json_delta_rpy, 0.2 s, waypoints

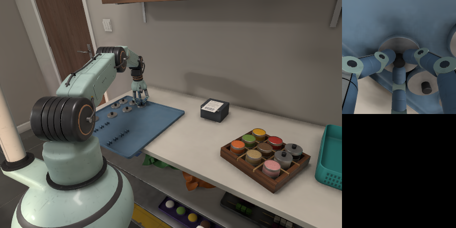R 650 240 30, 1 1 -100, -21 98 1, 13, tips 0 -14 147, 12 7 147, -14 8 147. Base. Camera -316 -475 605, 77 41 -49, 44 -90 -6

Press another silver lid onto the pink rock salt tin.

{"arm": {"position": {"x": -0.1, "y": 0.0, "z": 0.1}, "grip": 0.00, "thumb": {"thumb_x": 0.0, "thumb_y": 9.0, "thumb_z": -6.2}, "index": {"index_x": -14.6, "index_y": -9.1, "index_z": -9.7}, "middle": {"middle_x": 16.4, "middle_y": -9.7, "middle_z": -9.7}}}
